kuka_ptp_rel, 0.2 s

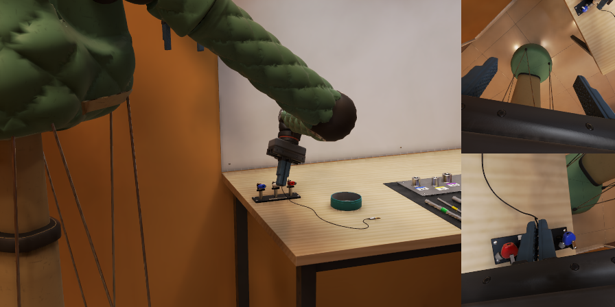R joints 44 30 -65 79 69 -110 165, 694 -191 62, -54 -12 -83, -74 53 41, 4. L joints 140 14 -142 131 118 -38 80, 541 37 471, 0 0 -100, 0 -100 0, 110. Torso joints 929. Camera -821 -1101 611, 78 57 -25, 58 -81 -3

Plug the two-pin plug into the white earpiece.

R: PTP_REL {A1 0.03, A2 -0.24, A3 -0.04, A4 -0.32, A5 -0.10, A6 0.05, A7 -0.06}
R: GRIP(0.0)
L: PTP_REL {A1 -0.02, A2 0.05, A3 -0.02, A4 -0.02, A5 0.00, A6 -0.01, A7 -0.06}
